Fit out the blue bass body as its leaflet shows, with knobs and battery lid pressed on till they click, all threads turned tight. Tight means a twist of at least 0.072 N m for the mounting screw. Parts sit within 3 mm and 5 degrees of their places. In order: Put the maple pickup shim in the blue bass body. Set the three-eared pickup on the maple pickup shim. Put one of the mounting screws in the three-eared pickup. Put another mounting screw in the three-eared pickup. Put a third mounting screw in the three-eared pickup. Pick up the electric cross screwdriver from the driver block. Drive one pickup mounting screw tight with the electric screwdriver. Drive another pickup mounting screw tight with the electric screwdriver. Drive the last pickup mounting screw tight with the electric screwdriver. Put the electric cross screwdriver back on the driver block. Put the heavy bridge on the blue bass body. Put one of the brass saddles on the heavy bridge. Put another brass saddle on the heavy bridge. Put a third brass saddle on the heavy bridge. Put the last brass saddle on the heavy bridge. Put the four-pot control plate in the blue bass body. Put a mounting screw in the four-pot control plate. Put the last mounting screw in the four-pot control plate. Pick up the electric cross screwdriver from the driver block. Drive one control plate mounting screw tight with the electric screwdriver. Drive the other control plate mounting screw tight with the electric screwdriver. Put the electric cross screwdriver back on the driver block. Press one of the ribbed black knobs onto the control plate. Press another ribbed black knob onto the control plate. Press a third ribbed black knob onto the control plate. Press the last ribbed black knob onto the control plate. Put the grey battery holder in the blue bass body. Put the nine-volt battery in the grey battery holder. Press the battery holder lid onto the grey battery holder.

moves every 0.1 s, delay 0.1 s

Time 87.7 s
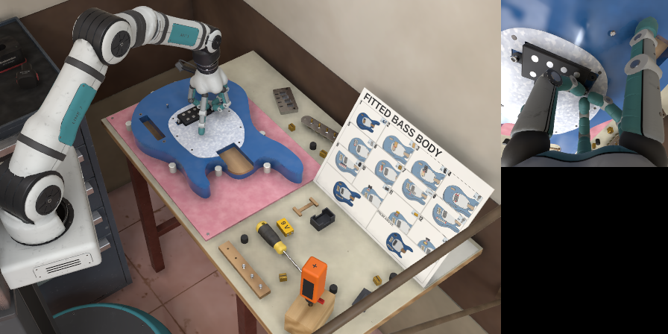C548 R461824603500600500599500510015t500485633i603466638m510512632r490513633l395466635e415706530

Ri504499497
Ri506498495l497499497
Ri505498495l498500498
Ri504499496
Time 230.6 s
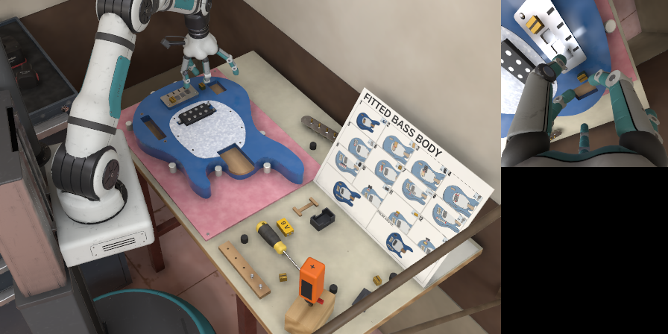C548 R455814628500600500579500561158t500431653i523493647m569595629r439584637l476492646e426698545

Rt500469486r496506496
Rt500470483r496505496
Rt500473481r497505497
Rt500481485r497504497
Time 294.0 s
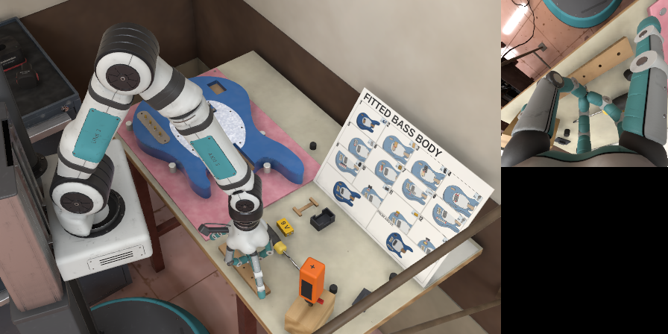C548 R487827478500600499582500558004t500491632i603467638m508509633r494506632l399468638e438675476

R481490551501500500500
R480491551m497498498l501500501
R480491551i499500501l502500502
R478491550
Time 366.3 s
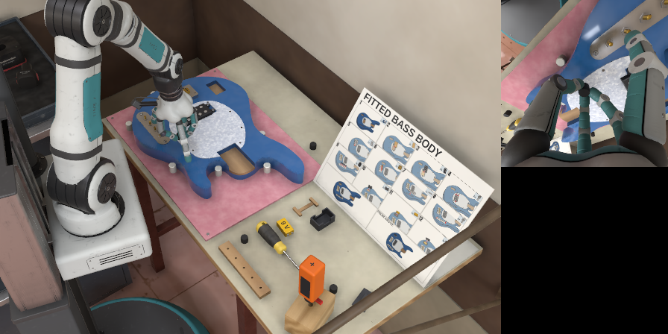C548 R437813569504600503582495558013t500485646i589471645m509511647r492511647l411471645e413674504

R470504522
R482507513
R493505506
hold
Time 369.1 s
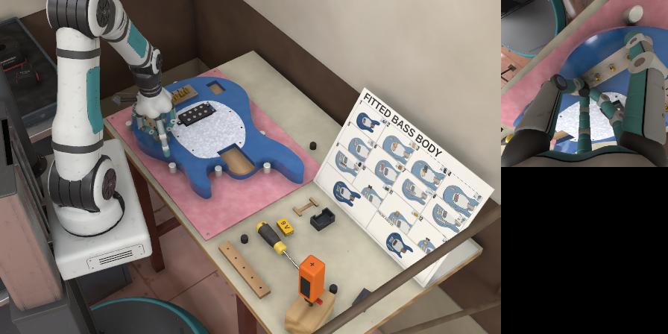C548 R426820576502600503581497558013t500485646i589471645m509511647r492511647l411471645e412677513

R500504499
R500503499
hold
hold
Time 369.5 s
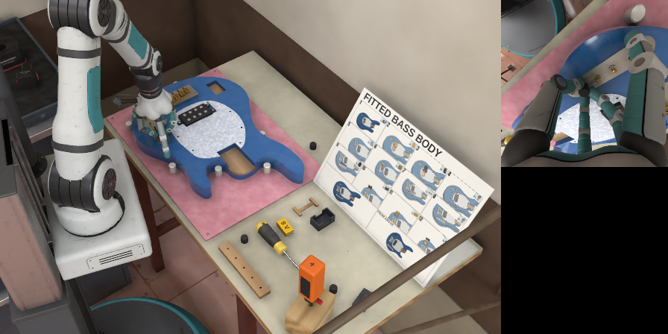C548 R426821576502600503581497558013t500485646i589471645m509511647r492511647l411471645e412678514

Rt500507496m496494496r505494496
Rt500502499m498498499r502498499
Rt500499500m500501500r500501500
Rm500501500
Rm501501500r499501500
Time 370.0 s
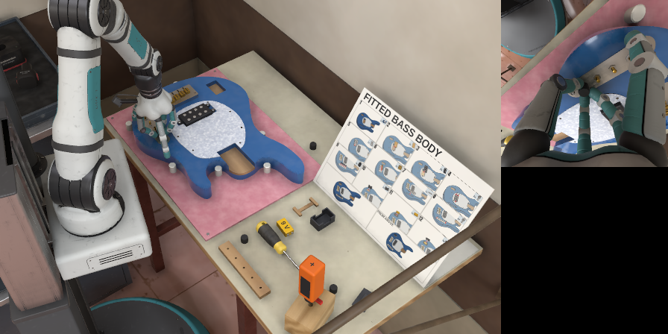C548 R426821576502600503581497558016t500483647i589471645m509513647r491513647l411471645e412678514

Rt500499500
Rt500497499i502499499m502503499r498503499l498499499
Rt500496499
Rt500497500i507498497m502503500r498503500l493498497
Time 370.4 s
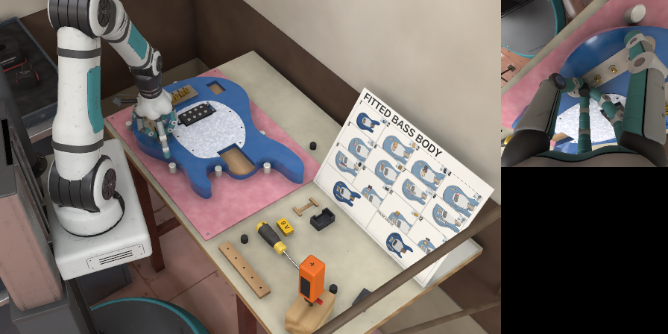C548 R426821576502600503581497558021t500481646i590471644m511514646r490515646l410471644e412678514

Rt500499500i512496494l486496492
R500498499t500500501i513496492r499501500l484495490
R500493499i513496491l486495490
R500489499i511496491l490496492
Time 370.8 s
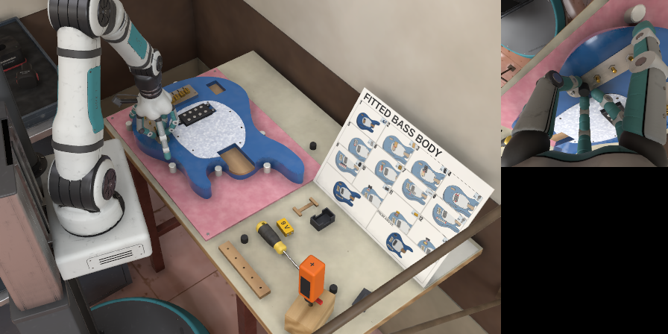C548 R426820576502600503581497558024t500480646i604466637m512516647r488516647l394466635e412677513

R500487499499500501500i508497493l494498495
R500488499497500502500i505498496l496499497
hold
R500498499
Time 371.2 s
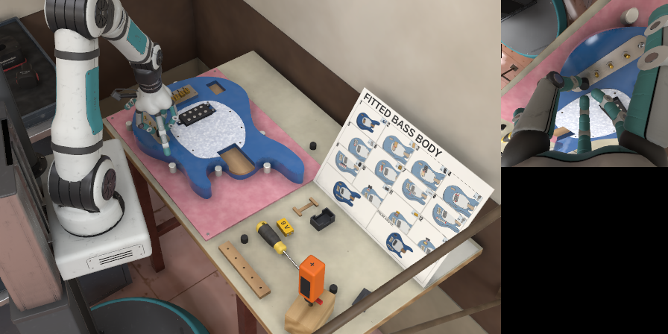C548 R426816576500600500581500558025t500480647i612463630m512516647r488516646l387464630e412676511

hold
Rl499499499
Rt500502500m499499500r501499500
Rt500505500m497496500r503496500
Rt500505500i500500499l499500499
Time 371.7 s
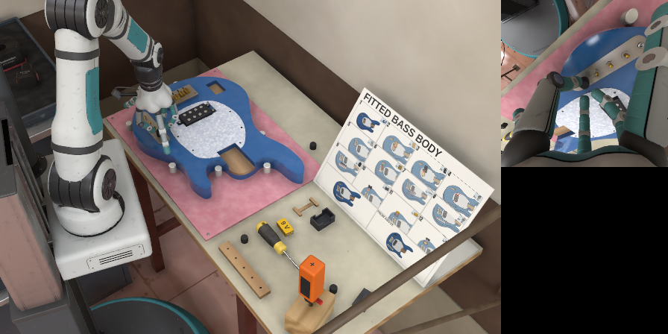C548 R426816576500600500581500558020t500483647i612463630m511514647r490515647l388463630e412676511

Rt500505500m497496500r503496500
Rt500505500i501500499m497496500r503496500
Rt500505500m497496500r503496500
Rt500505500m497496500r503496500
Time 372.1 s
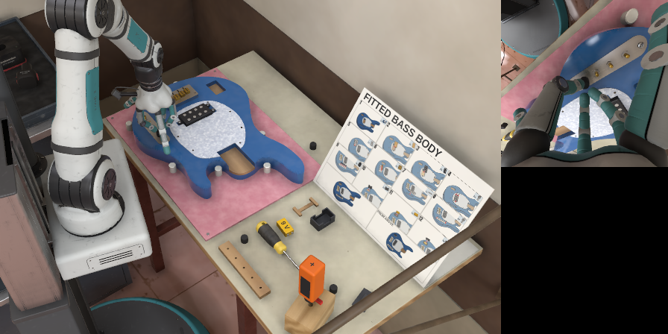C548 R426816576500600500581500558010t500488647i613463629m508510647r492511647l389464631e412676511

Rt500505500m496495500r503495500
Rt500505499m496495500r504495499
Rt500505499m495494501r505494501
Rt500504498i499500501m495495498r505495499
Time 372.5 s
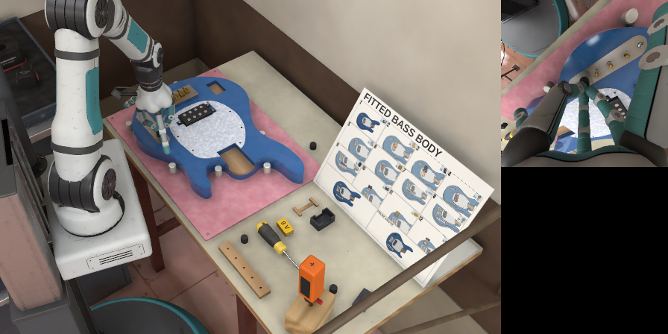C548 R426816576500600500581500558001t500493647i613463629m506506649r493507649l389464631e412676511

R500502499t500515491i496501504m489488489r511488490l501500501
R500504499t500519487i494502505m486484486r513485485l505502505
R500506499t500512493i494502505m490490492r509491491l508503507
R500507499t500504498i494502505m494496497r505496496
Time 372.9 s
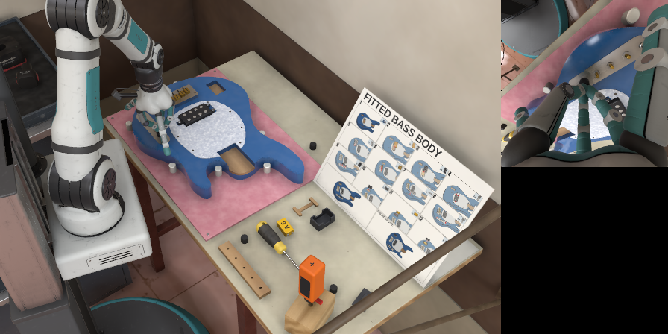C548 R426817576500600500581500558000t500496646i607465634m506505648r494505648l393465634e412677512

R500510499t500501499i494502505m496498498r504498497l507502505
R500512498i494502505l502500501
R500515498t500502498m497500499l499499499
R500517497t500515490i500500499m491491492r511491491l499500499
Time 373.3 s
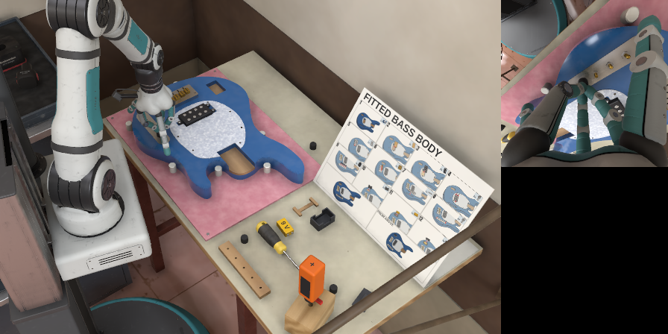C548 R426818577500600501581499558000t500493646i602467639m505503647r492504646l398467638e412677513

Rt500526480i501500499m484482483r518482482l501501500
R499517497t500532473i499501501m480477477r521478476l503501502
Rt500531474i494502504l506502504
R499515496r521479477l507502504
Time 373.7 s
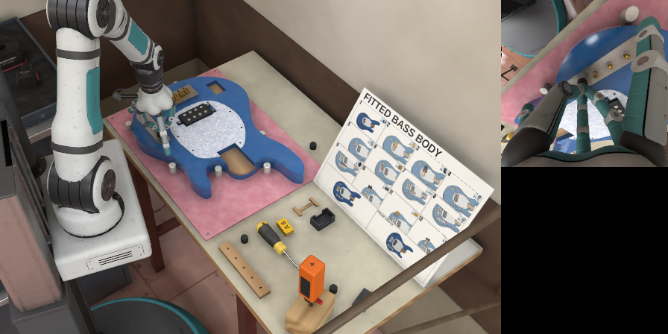C548 R426818577501600501581499558000t500495645i600468639m504503646r493502645l400468639e412677513

R499512496t500531474i496501502l506502504
R499507496i496501502l505502503
R499503496i496501502m481476477r521478477l505501502
R500499497i496501502l503501501
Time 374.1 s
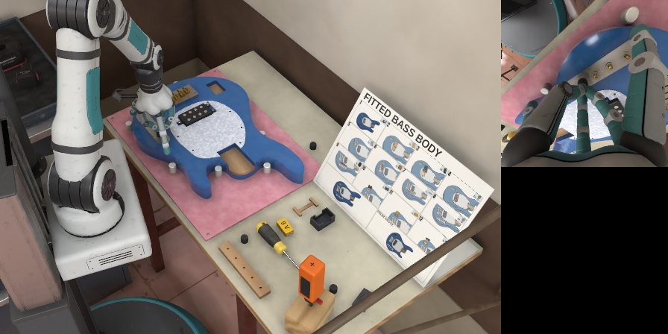C548 R426818577500600501581499558000t500496645i594469643m505504647r493503646l408470644e412677512

R500499497i496501502m480475476l502501501
Rl502501501
Ri497501501
hold
Rt500527477i496501502m481477477r520479478l504501501
Rt500522483i493502503m484481483r516484484l507502503
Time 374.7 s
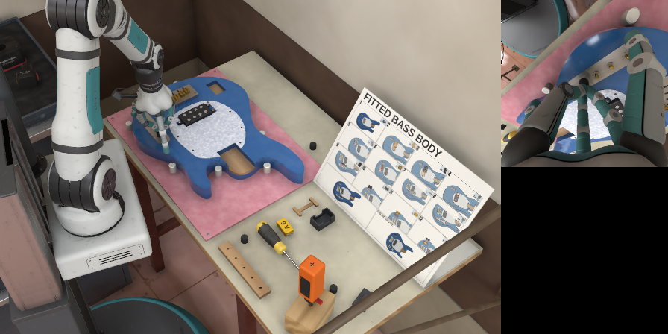C548 R426817576500600500581500558000t500496645i589471645m505504647r493503646l412471645e412677512

R500499499t500518486m486484486r514487486
R500491499t500509491i503499498m492492491r509494491l496499499
R500483499t500491498i517495491m503507497r499508498l483495492
R500481499t500479501i519494490m511519502r492518501l474491484
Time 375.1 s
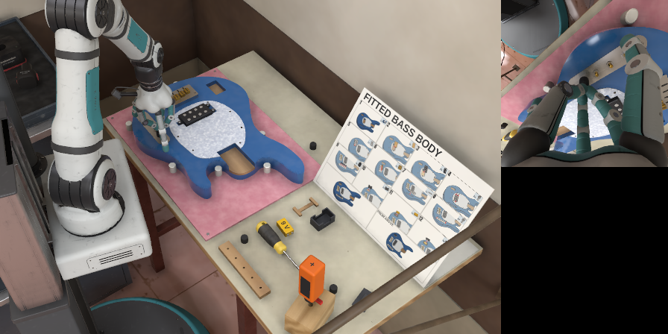C548 R426813576500600500581500558002t500492643i594469643m506507645r492506644l405470643e411676509

R500483499t500478503i522493485m510518502r491518503l479493485
R500490499t500485503i515495489m508513502r493513503
Rt500495501i510497492m503504499r497505501l493498494
hold
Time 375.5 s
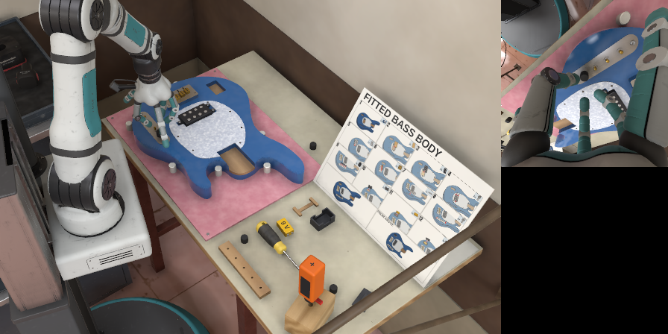C548 R426809576500600500581500558037t500473646i612464630m515522647r485522647l389464631e411674506

Rt500501500r500499499
Ri501500499m500499500r500499500
hold
Rt500501500
hold
Rm499499500r501499500
R500498499m499498500r501498500
R503490497t500504501m498497500r502497500
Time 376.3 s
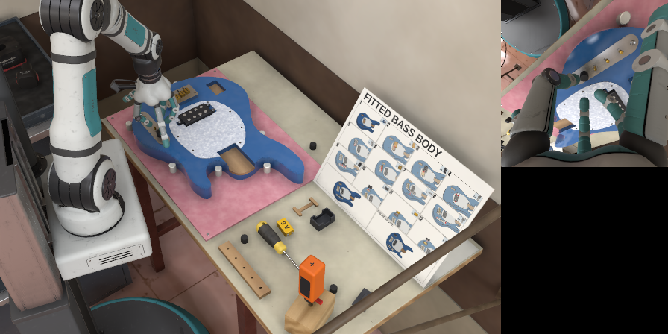C548 R426810576500600500581500558035t500475646i611464631m515520647r485520647l387463629e411674506

R507481493t500506498i501500499m496495497r504494497l501500501
R520483482500502500500t500500501i502499498m499499499r501498499
R534492471499503501500t500501500i502499498m500499500r501499500
R541500466498504501500t500508496i500500499m496494497r504494497l502501501
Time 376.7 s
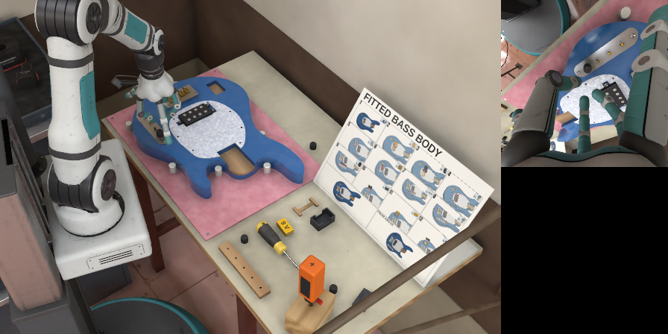C548 R435804569499600500582501557027t500478647i612464630m513517646r488517646l388463630e412672498

R542504466498504501500t500501500i501500499m501501501r500501501l500500499
R542506465499503501500i502499498m501501501l499500499
R543506464499504500500m502503502
R543505464498504500500i503499497
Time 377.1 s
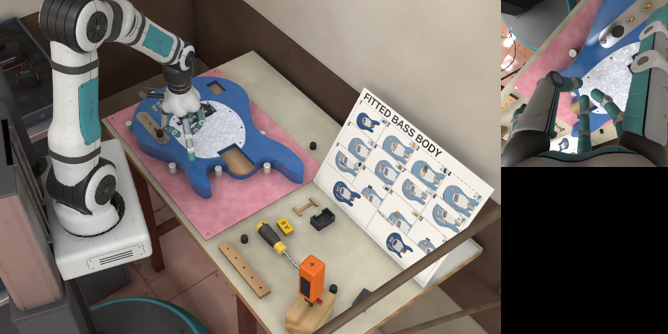C548 R451806556497600498585503552025t500480646i611464631m512517646r488516646l388464629e416671494

R542505465498504500500i501500499
R542506465498504500500
R542506465498503500500
R542506465498503500500
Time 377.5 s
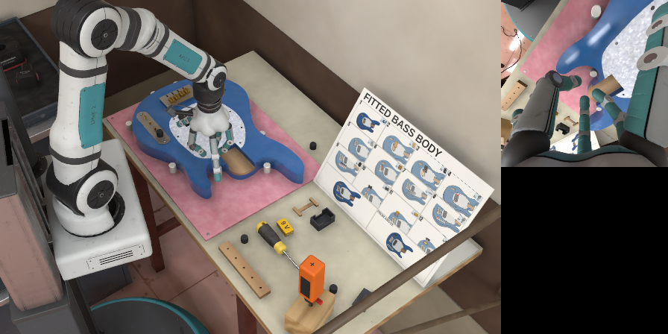C548 R469808541495600496588506547027t500479646i613463629m513517646r488517647l387464629e423672493

R543506465498504500500
R543506464498504500500
R542505464498504500500
R542505465498503500500
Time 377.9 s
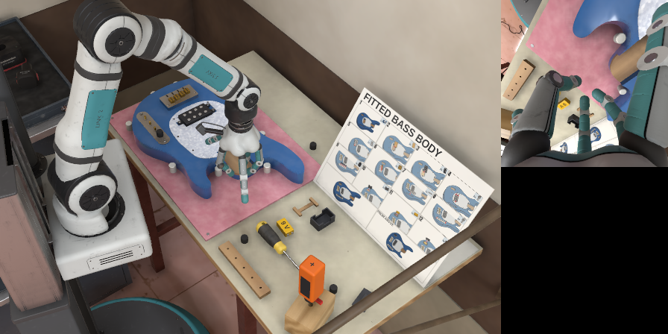C548 R488811525494600495591508542027t500479646i613463629m513517646r488517647l387464629e433675492

R542506465498503500500
R542506465498504500500
R543505464498504500500
R542505464498504501500
